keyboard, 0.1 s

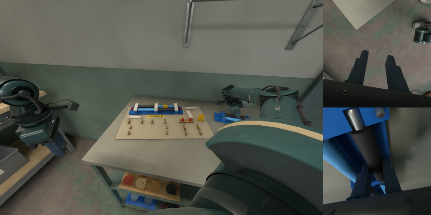R 510 457 561, 52 85 -10, 35 -10 93, 20. L -338 317 223, -1 100 0, 51 0 -86, 30. Base. Head -40 34. Camera 1287, 0 56 83, 100 0 0

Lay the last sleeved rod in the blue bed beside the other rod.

R> x20
